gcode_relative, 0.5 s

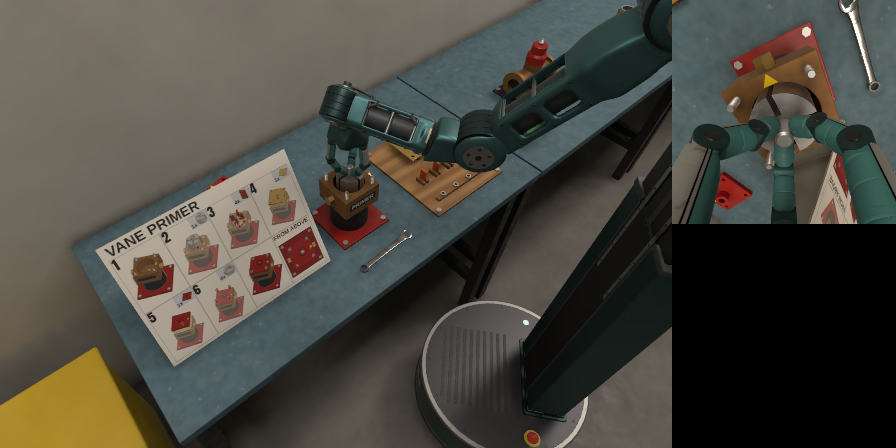R 531 -109 174, -1 -1 -100, 7 100 -1, 9, tips 0 -13 152, 12 7 152, -11 6 152. Base. Camera 395 659 950, 14 -60 -78, -98 -19 -2

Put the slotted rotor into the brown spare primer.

G91 G1 X0.0 Y0.7 Z-12.8 A0.0 B0.0 C0.0 S14.3
